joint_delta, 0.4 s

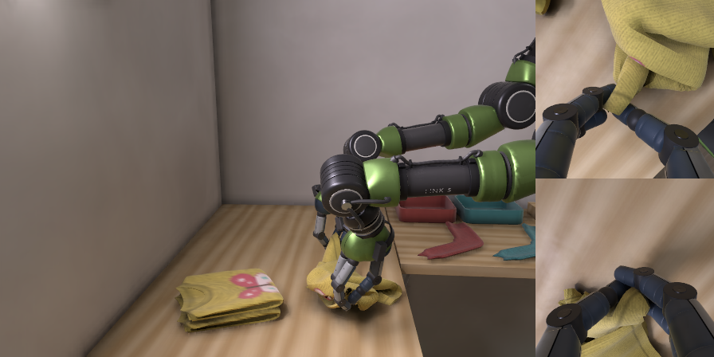R joints -22 26 57 18 -45 145, 636 19 61, 6 -6 -100, -68 -73 0, 0, tips 0 -2 145, 12 -1 146, -12 7 147. L joints 12 17 70 27 -112 30, 549 256 61, 20 -10 -97, -74 -67 -8, 0, tips 0 -4 143, 12 -13 151, -12 -24 144. Torso joints 728. Base. Camera 443 1049 467, 31 -93 -23, -95 -31 -3

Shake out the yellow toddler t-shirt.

R501499504499496500501t500528480i500479487m500475487 L501499504501499500501t500492495i500525489m500499500
